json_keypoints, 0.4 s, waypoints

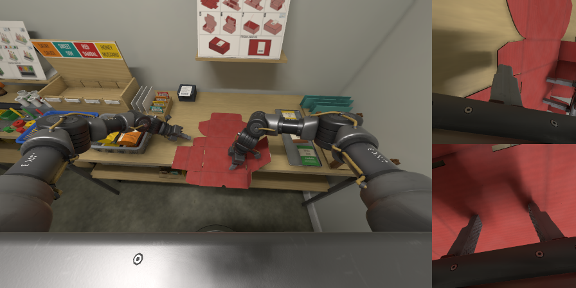R 493 -81 867, 3 24 -97, -100 7 -2, 71. L 632 156 890, 16 -71 -69, -25 -70 67, 0. Base. Head 0 54. Camera 121 0 1534, 59 0 -81, 0 -100 0
{"right": {"points": [489.2, -110.2, 983.4, 538.2, -84.1, 867.9, 448.0, -77.9, 866.4]}, "left": {"points": [613.2, 241.3, 972.2, 629.7, 149.4, 896.2, 634.7, 163.4, 882.9]}, "base": [0.0, 0.0, 0.000], "head": [-0.001, 0.943]}

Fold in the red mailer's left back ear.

{"right": {"points": [463.6, -109.6, 976.9, 534.7, -84.9, 873.1, 446.5, -78.8, 853.6]}, "left": {"points": [621.7, 245.9, 959.6, 638.5, 154.1, 883.4, 643.5, 168.2, 870.2]}, "base": [0.7, 0.0, 0.000]}
